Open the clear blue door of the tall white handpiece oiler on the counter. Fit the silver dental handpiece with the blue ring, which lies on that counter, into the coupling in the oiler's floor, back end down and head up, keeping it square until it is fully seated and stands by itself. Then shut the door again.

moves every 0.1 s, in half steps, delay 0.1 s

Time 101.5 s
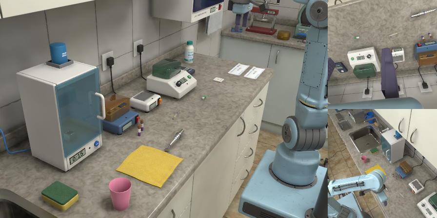C529 R570578545500600500449500414072e618544482

hold
B500505500
B500518500
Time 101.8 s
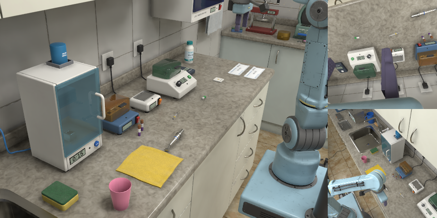C529 R570578545500600500449500414072e617544481

B500533500
B500540500
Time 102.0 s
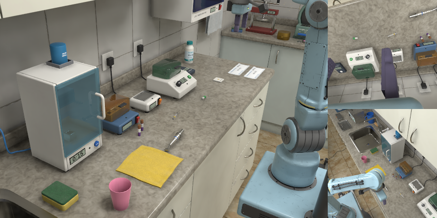C529 R567578540500600500449500414072e614544476

B500537500
B500523500
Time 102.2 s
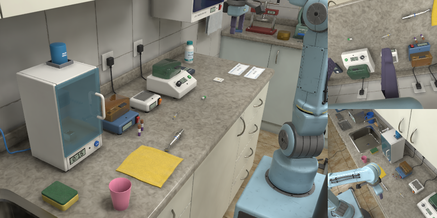C529 R562578531500600500449500414072e609544468

hold
hold
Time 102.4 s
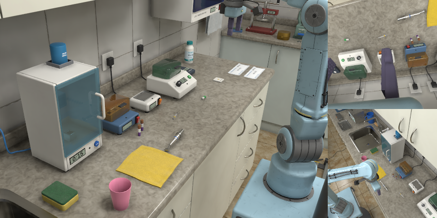C529 R561578529500600500449501414072e608544466

hold
hold
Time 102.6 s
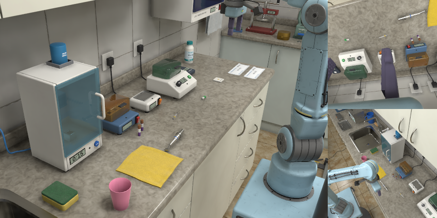C529 R561578530500600500449500414072e608544467

hold
hold
R490506495501500502488
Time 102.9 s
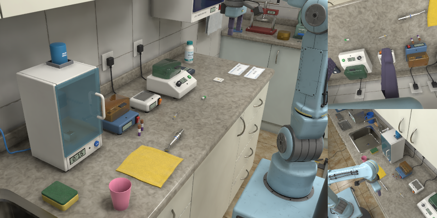C529 R561578530500600500449500414072e608544467

R476512489501500504466
R459522481504500507500
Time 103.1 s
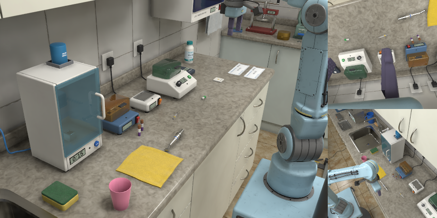C529 R560579530499600501449500414064e608544466

R442532474507500510500
R427540466508500512500
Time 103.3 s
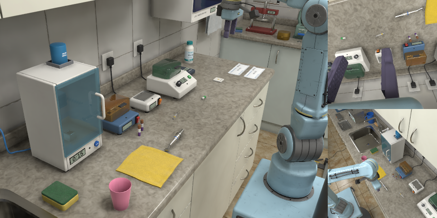C529 R555581527496600502449500414039e608544465

R415544461508500514500
R411546460509500516500
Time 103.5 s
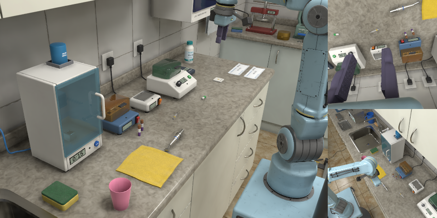C529 R546586523492600505449500414038e608544464

R412548460510500518500
R413548462510500518500
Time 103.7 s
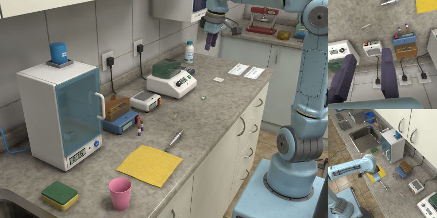C529 R536591519486599509449500414038e607544465

R411548460510498518500
R411546460510498518500
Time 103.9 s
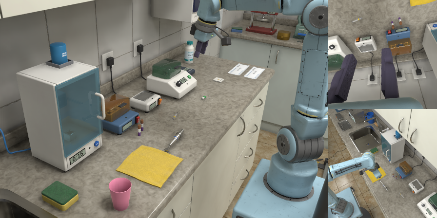C529 R527597515479597512449500414038e606544467

R411546462510500518500
R409548463510500518500
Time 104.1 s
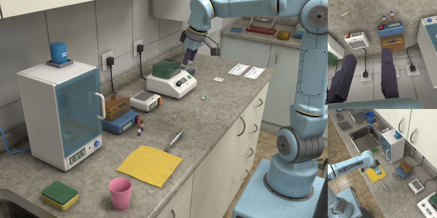C529 R517602510473595516450500413038e604545471

R409550463510500518500
R409550463510500518500
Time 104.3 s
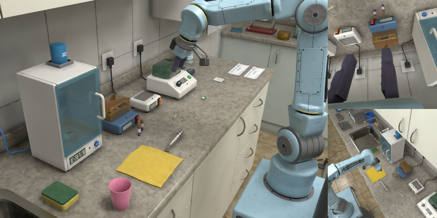C529 R507607506467593519450500413038e600545477

R410548465510500518500e446518556
R410548467510500518500
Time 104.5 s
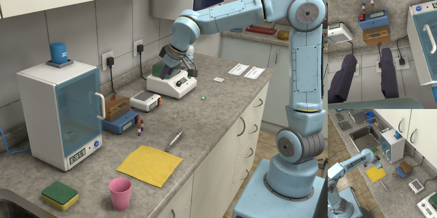C529 R498612502461589522450500413038e594547483

R410550465512500517500
R409550463512498517500
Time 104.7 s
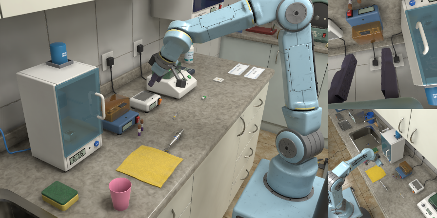C529 R488617499455586525450499413038e586550486

R408550465510498518500
R410550471510500518500
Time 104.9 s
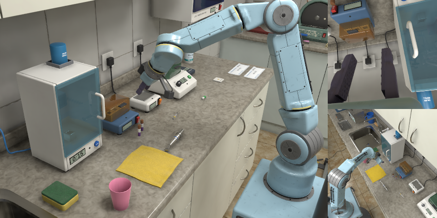C529 R478623494450582528451500413038e577553487

R410552473511500515500
R419548481510500514500
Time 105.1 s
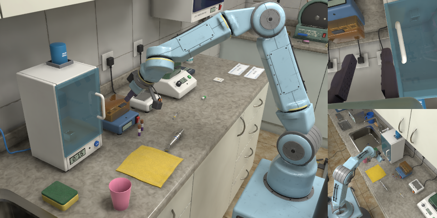C529 R469628491445578530451499413038e568557486

R432540489508500514500e434536497
R453528498505500511500e456526499
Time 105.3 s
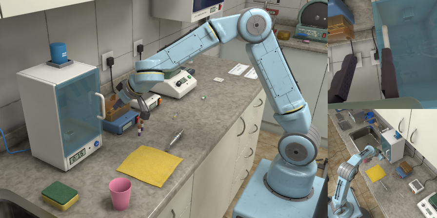C529 R460633489441574533451500413038e561561486

R469518501504500507500e472518496
R484508501
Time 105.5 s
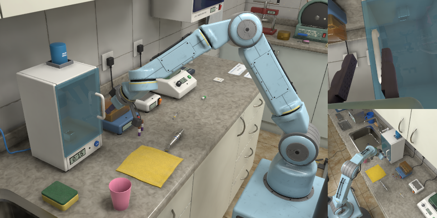C529 R456636489439572534451499413038e557563485

hold
hold
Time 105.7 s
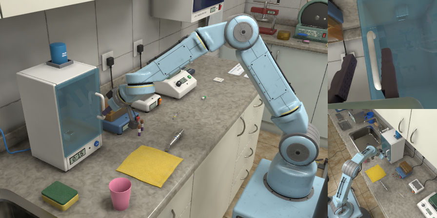C529 R454636489438571534451500413038e557564485

hold
R495502510500500500491
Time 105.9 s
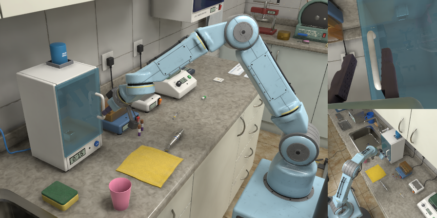C529 R454636489438571534451500413038e557564485

R489502518500500500486
R484502522
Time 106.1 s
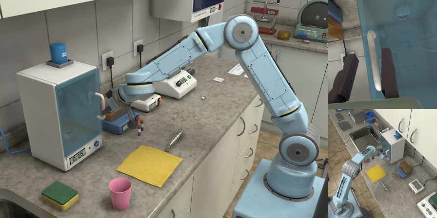C529 R453637490438571534451500413025e556564486

R480500523
R482500518502500499500
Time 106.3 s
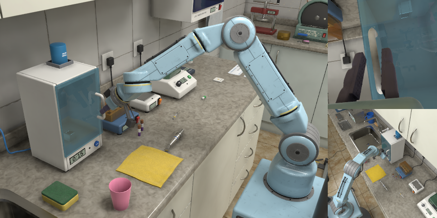C529 R451637493438571534451500413024e555566488

R489500512502500499484
R498498507
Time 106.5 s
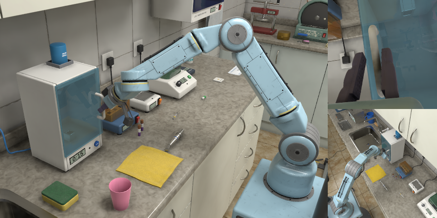C529 R450637494438571535451501413017e554567488

R502498506
hold
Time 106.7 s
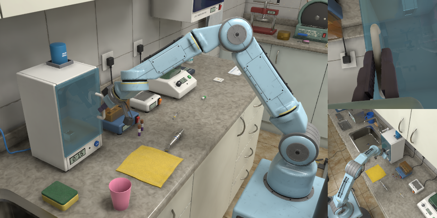C529 R450637495438571535451500413010e554566488

R500498500500500500496
R502498499500502500500
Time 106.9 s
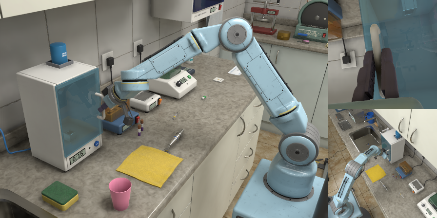C529 R450637495438571535451500413010e554566488

R506498494500504500500
R517498487500508500500
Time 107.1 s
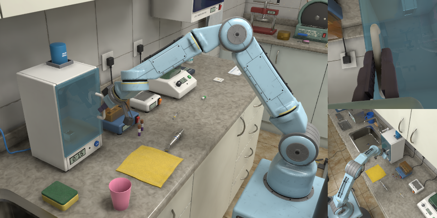C529 R450637494439571536450500413009e554566488

R524498476500512500500
R535498462500518500500
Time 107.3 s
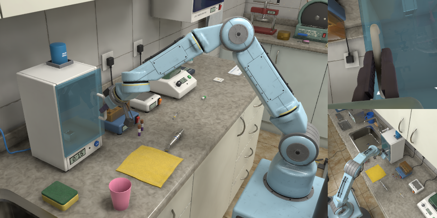C529 R453637492440570538446500416010e555565485

R542498447500524500500
R544498430501528498500
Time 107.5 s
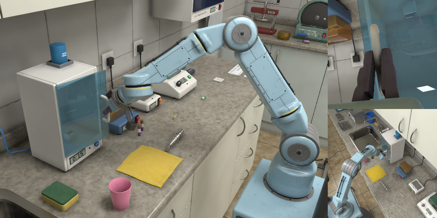C529 R458637487444570544438500422010e556563480

R539500421501532498500
R529500410499534498500
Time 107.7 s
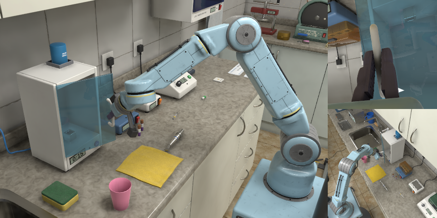C529 R462637479450570551429500430010e556562474

R519500404499534498500
R505500400499536498500e459530439
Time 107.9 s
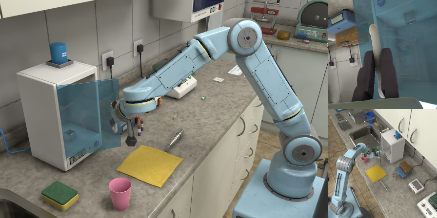C529 R465637469458570557420500440010e553564467

R492500400500536500500
R477500405500534500500
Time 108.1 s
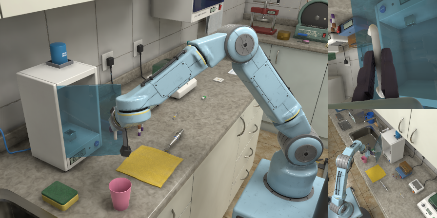C529 R464637458466570562412500452010e548568460

R467500412499532498500
R461500426499528498500
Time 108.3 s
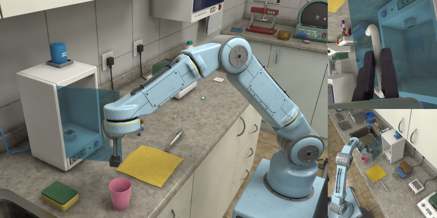C529 R461636448475571566407500465010e542575451

R462502443502524499500
R466502458502520499500
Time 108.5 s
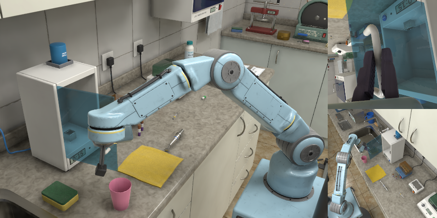C529 R458637441481571568403500474010e537582444

R472502469499514498500
R481500485499506498500
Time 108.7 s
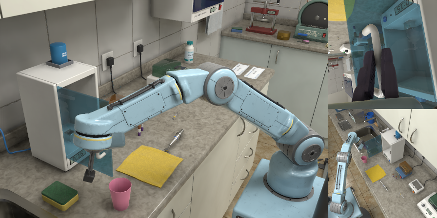C529 R455637438486570570402500480010e534588439

R490500495499502498510
R492500500499500498507
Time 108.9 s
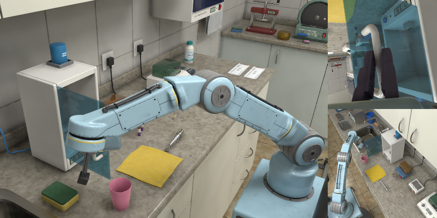C529 R454636437487570570402500481012e533591437

R494502500
hold
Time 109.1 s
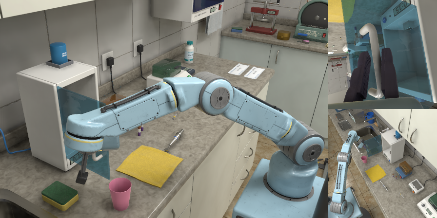C529 R453637437487571570402500481017e532592437

hold
hold
hold
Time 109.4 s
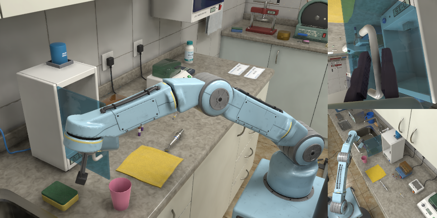C529 R453637437487571569402500481017e532592437

R498500501
hold
hold
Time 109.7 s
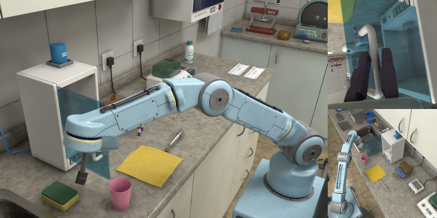C529 R453637437487571569402500481017e532592437

hold
R502500487
R506500473
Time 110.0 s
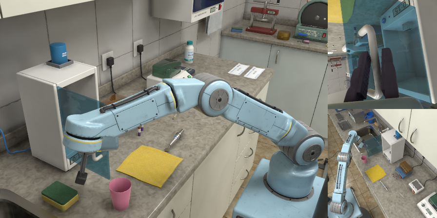C529 R453637437487571569402500481017e532592436

R518502457498502501500
R531502451496504501504
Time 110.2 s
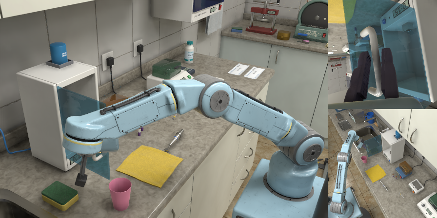C529 R454637433487571569402500481017e533593434

R549502462494508502500
R562504485490510503524e529446527
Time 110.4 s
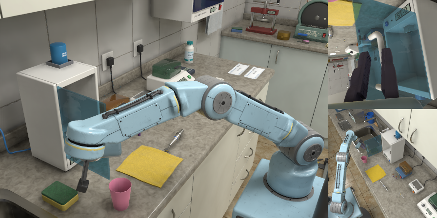C529 R458637427488572568401499483020e535590433

R573504522487512504500
R577506554487514504519
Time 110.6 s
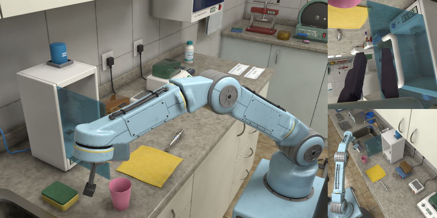C529 R465638427489574566401497487033e539582438

R573508576484514503500
R564510585484514503500
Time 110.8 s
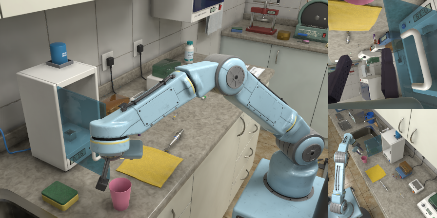C529 R474639434491577563400495493046e544573447

R555512592486516502500
R552512595486516502500
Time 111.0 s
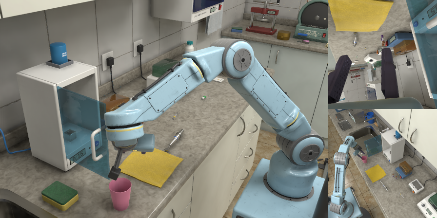C529 R480640444493581559400493498046e549568455

R549514598486516502500e543464573
R547514599485516500500
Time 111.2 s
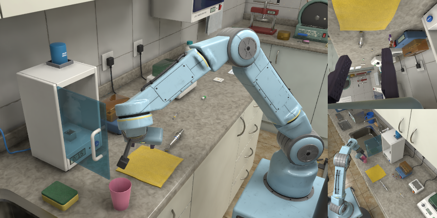C529 R486641454496584555400492505046e554563463

R543514600485516500500
R541514600486516502500
